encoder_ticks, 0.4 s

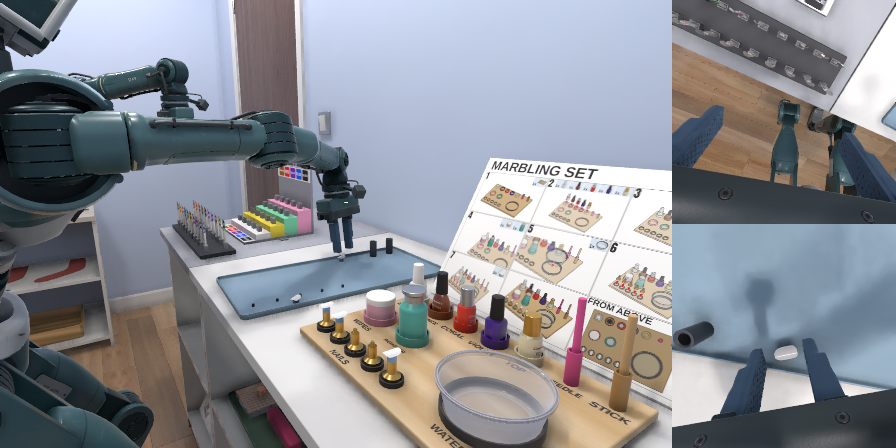R joints 90 9 -110 41 -82 81 113, 625 -151 46, 2 -14 -99, -99 -16 1, 36. L joints 123 53 -101 112 -66 98 -122, 393 223 263, 0 0 -100, 0 -100 0, 110. Torso joints 341. Base. Camera -37 -863 335, 65 72 -23, 74 -67 -1
3075,2145,802,2515,1111,2970,3335,36,3446,2653,904,3318,1296,3159,663,110,341,0,0,2048

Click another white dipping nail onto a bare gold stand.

3047,2130,798,2485,1105,2950,3326,36,3446,2653,904,3318,1296,3159,663,110,341,0,0,2048
